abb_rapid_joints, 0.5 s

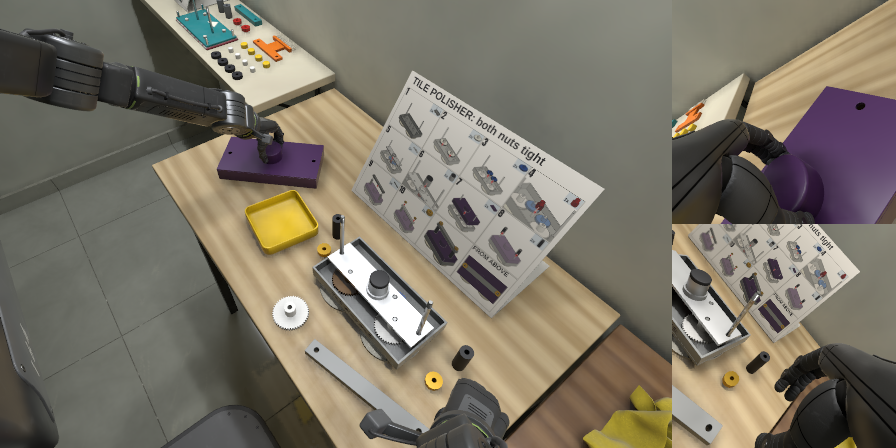R joints 30 66 -74 120 13 -45 64, 402 -229 174, 0 0 -100, 97 26 0, 39, tips 13 14 104, 20 65 105, 6 65 105, -8 34 55, -18 33 50. L joints 35 43 -65 48 27 -26 67, 544 456 52, 2 -1 -100, -88 -48 -1, 46, tips 13 -12 104, 21 -70 105, 5 -71 105, -9 -36 47, -18 -35 42. Torso joints 941. Base. Camera 213 -239 724, 38 49 -79, 80 -60 0
T_ROB_R: MoveAbsJ [30.1,66.3,-74.1,119.8,13.3,-45.4,63.7], vmax, fine, tool0;
T_ROB_R: g_MoveTo 38.8;
T_ROB_R: Set_thumb [12.9,13.8,104.4];
T_ROB_R: Set_index [19.8,65.2,105.1];
T_ROB_R: Set_middle [5.5,65.1,105.0];
T_ROB_R: Set_ring [-8.5,34.1,55.2];
T_ROB_R: Set_little [-18.3,33.2,49.5];
T_ROB_L: MoveAbsJ [35.3,43.3,-65.5,47.6,27.1,-25.8,66.7], vmax, fine, tool0;
T_ROB_L: g_MoveTo 46.1;
T_ROB_L: Set_thumb [13.2,-11.5,104.4];
T_ROB_L: Set_index [20.6,-69.7,105.4];
T_ROB_L: Set_middle [5.5,-70.7,105.3];
T_ROB_L: Set_ring [-8.8,-35.7,47.1];
T_ROB_L: Set_little [-18.2,-34.9,42.4];
Set_torso [940.9];
Set_base [0.0,0.0,0.0];

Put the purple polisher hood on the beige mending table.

T_ROB_R: MoveAbsJ [35.7,47.7,-72.7,117.3,14.2,-65.6,66.0], vmax, fine, tool0;
T_ROB_R: g_MoveTo 71.3;
T_ROB_R: Set_thumb [12.8,-3.1,104.4];
T_ROB_R: Set_index [19.8,80.5,105.2];
T_ROB_R: Set_middle [5.5,80.5,105.0];
T_ROB_R: Set_ring [-8.5,34.1,55.4];
T_ROB_R: Set_little [-17.9,33.2,48.7];
T_ROB_L: MoveAbsJ [35.3,43.2,-65.4,47.5,27.0,-25.7,66.8], vmax, fine, tool0;
T_ROB_L: g_MoveTo 49.1;
T_ROB_L: Set_thumb [13.1,-10.1,104.4];
T_ROB_L: Set_index [20.5,-70.7,105.4];
T_ROB_L: Set_middle [5.5,-71.7,105.2];
T_ROB_L: Set_ring [-9.0,-35.9,47.0];
T_ROB_L: Set_little [-17.9,-35.0,42.3];
Set_base [-0.2,0.0,0.0];
